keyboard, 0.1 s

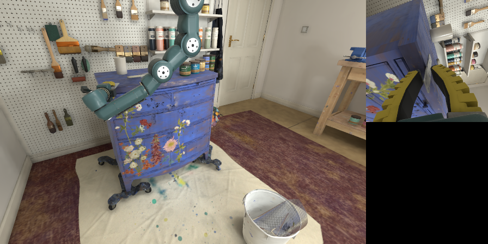R -370 265 862, -7 9 99, -1 -100 9, 19. Base. Camera 1119, 0 47 88, 100 -1 0

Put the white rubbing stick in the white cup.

> x19
